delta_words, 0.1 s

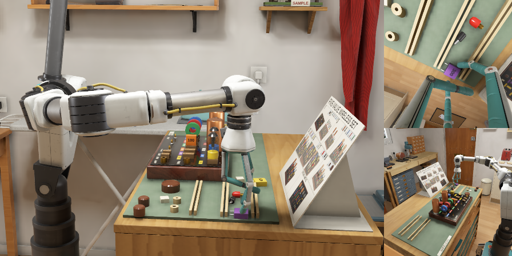R 117 486 1211, 0 100 0, 99 0 -13, 67, tips 0 54 154, 29 17 200, -29 17 200. Base. Camera 527, 0 23 97, 100 -1 0

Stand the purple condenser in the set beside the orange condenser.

R right 1 down 16 tipaway 0 open 1t500500500i500500500m500500500 B500500500
